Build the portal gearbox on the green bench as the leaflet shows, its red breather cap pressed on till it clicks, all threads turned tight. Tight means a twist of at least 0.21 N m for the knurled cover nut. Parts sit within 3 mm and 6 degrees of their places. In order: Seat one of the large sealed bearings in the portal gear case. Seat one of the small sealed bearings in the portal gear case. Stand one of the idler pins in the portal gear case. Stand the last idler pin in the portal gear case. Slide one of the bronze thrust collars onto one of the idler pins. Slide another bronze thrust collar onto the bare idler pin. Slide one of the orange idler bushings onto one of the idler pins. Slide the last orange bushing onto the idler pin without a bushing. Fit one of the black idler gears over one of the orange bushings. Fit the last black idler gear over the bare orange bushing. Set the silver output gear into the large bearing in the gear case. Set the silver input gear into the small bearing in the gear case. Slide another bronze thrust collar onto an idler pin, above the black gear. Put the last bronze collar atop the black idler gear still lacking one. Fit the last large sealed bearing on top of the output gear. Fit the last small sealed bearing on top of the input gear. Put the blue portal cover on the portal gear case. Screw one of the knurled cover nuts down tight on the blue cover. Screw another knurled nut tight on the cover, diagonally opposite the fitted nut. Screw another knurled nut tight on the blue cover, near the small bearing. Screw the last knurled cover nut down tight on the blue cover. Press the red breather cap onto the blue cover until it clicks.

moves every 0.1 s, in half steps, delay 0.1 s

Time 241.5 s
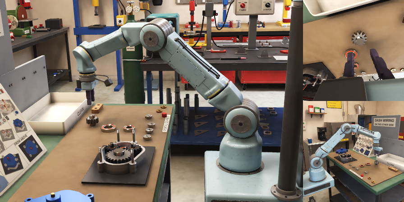C517 R435617608500600500512500599037e503543570

R500522498500502500500
hold
R500502500
hold
hold
R500516500
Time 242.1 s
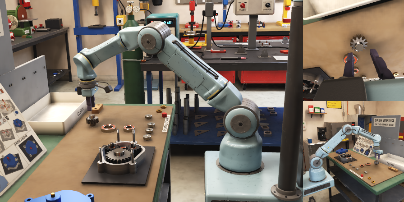C517 R435622608500600500512500599037e502544571

R502532500
R500532500
R500522502
R500518502
R500516502
